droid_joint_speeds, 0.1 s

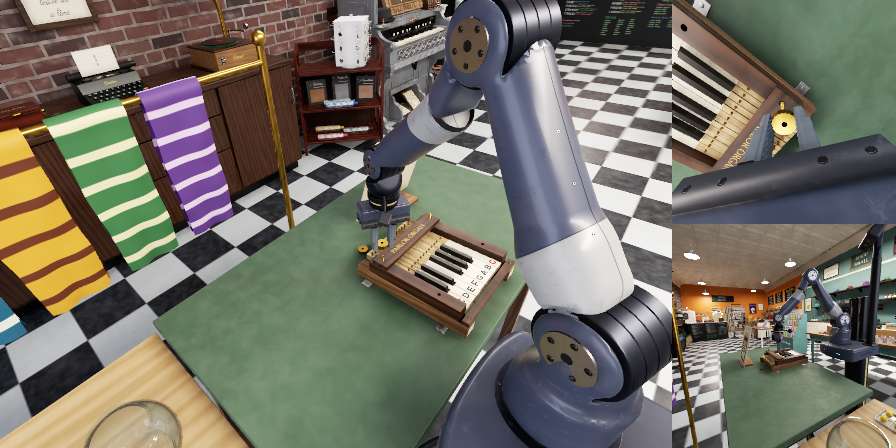R joints 19 43 90 0 47 -165, 486 -144 141, 0 0 -100, 56 83 0, 27. Torso joints 575. Base. Camera 100 379 712, 57 -55 -61, -73 -68 -6

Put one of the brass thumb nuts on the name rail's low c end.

[0.01, 0.11, 0.01, 0.00, -0.12, -0.01, 0.86, 0.000, 0.000, 0.000, 0.00]
